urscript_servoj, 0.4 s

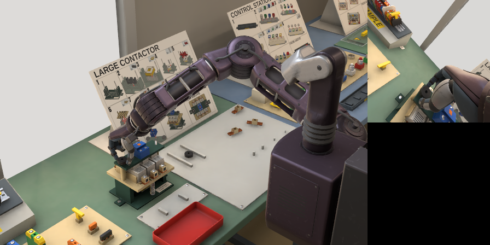R joints 117 1 -117 87 81 -58 83, 540 114 132, 0 0 -100, 99 15 0, 16, tips 12 19 104, 13 60 105, 5 36 60, -8 33 53, -18 32 49. Torso joints 607. Base. Camera -394 896 979, 58 -63 -52, -74 -67 -1
servoj([2.0504, 0.0166, -2.0412, 1.5201, 1.4176, -1.0110, 1.4566])
rq_move(203)
set_thumb([0.012, 0.019, 0.104])
set_index([0.013, 0.060, 0.105])
set_middle([0.005, 0.036, 0.060])
set_ring([-0.008, 0.033, 0.053])
set_little([-0.018, 0.032, 0.049])
set_torso([0.607])
set_base([0.000, 0.000, 0.0000])

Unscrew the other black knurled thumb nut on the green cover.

servoj([2.0212, -0.1375, -2.0190, 1.3463, 1.4920, -1.3528, 1.8523])
rq_move(209)
set_thumb([0.012, 0.018, 0.104])
set_index([0.013, 0.054, 0.105])
set_middle([0.005, 0.036, 0.062])
set_ring([-0.008, 0.033, 0.055])
set_little([-0.018, 0.032, 0.050])
set_base([0.000, 0.000, -0.0001])
